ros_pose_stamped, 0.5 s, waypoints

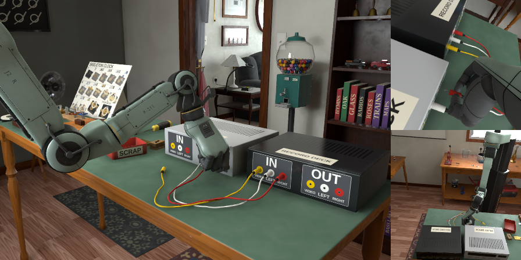R 577 282 31, -5 41 -91, 62 -70 -34, 0, tips 22 42 128, 25 66 130, 8 54 76, -14 51 67. Base. Camera 566 -686 405, -4 97 -26, 100 3 -1
pose: {position: {x: 0.5775, y: 0.2820, z: 0.0314}, orientation: {x: -0.922, y: -0.326, z: -0.047, w: 0.203}}
gripper: {position: 0.0000}
thumb: {thumb_x: 0.0223, thumb_y: 0.0423, thumb_z: 0.1281}
index: {index_x: 0.0247, index_y: 0.0665, index_z: 0.1302}
middle: {middle_x: 0.0083, middle_y: 0.0540, middle_z: 0.0759}
ring: {ring_x: -0.0135, ring_y: 0.0514, ring_z: 0.0671}
base: {forward: 0.0000, left: 0.0000, turn_left: 0.000}

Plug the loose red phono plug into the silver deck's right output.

pose: {position: {x: 0.5793, y: 0.2852, z: 0.0310}, orientation: {x: -0.922, y: -0.327, z: -0.048, w: 0.203}}
thumb: {thumb_x: 0.0235, thumb_y: 0.0531, thumb_z: 0.1231}
index: {index_x: 0.0267, index_y: 0.0574, index_z: 0.1257}
middle: {middle_x: 0.0083, middle_y: 0.0536, middle_z: 0.0762}
ring: {ring_x: -0.0135, ring_y: 0.0514, ring_z: 0.0670}
